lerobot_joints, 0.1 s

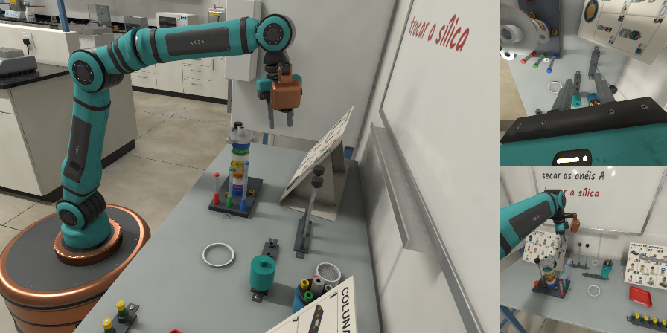R joints 4 14 65 -2 91 69, 819 -64 308, 17 -4 -98, 95 28 15, 39. Camera 855 -831 588, -12 87 -49, 98 18 7
{"j1.pos": 4.3, "j2.pos": 14.1, "j3.pos": 65.2, "j4.pos": -1.8, "j5.pos": 90.7, "j6.pos": 69.3, "grip.pos": 36}

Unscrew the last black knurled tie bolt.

{"j1.pos": 1.8, "j2.pos": 10.6, "j3.pos": 69.0, "j4.pos": -2.0, "j5.pos": 93.7, "j6.pos": 98.6, "grip.pos": 36}
